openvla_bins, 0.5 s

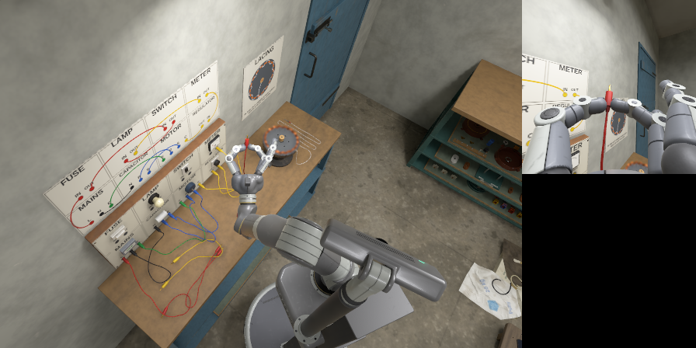R -50 -101 1213, -2 -99 10, 100 -1 9, 5, tips 0 -16 158, 30 94 177, 0 12 161, -30 94 177. Base. Camera 2381, 7 -53 -85

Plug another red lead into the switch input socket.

110 172 153 108 128 124 0 128 130 126 128 128 128 128 124 125 128 129 128 128 128 128
